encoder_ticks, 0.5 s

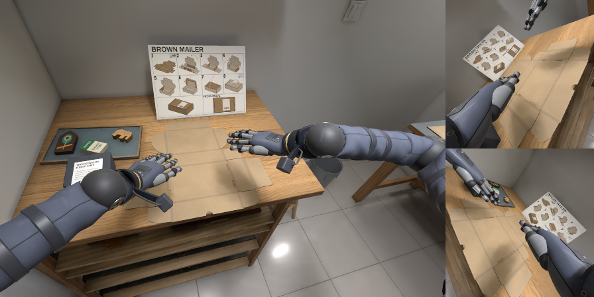R joints 79 38 -77 124 49 -75 58, 496 -34 986, 12 7 -99, 87 47 14, 27, tips 55 104 74, 26 140 102, 4 153 102, -18 145 97, -40 121 88. L joints 83 73 -92 122 64 -41 27, 503 232 926, 12 -8 -99, -84 52 -14, 28, tips 55 -104 74, 27 -140 101, 5 -154 102, -17 -145 97, -39 -121 88. Torso joints 659. Base. Camera 146 212 1437, 66 -28 -70, -29 -95 11
2948,2477,1173,3454,2604,1200,2707,27,55,104,74,26,140,102,4,153,102,-18,145,97,-40,121,88,2987,2879,999,3436,2779,1580,2360,28,55,-104,74,27,-140,101,5,-154,102,-17,-145,97,-39,-121,88,659,0,0,2048

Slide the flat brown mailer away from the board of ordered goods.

2849,2487,1125,3444,2477,1259,2720,28,55,104,74,27,142,98,4,153,102,-18,145,97,-40,123,85,2910,2860,981,3412,2674,1640,2409,28,55,-104,74,27,-142,98,5,-153,102,-17,-144,97,-40,-123,85,659,0,0,2048
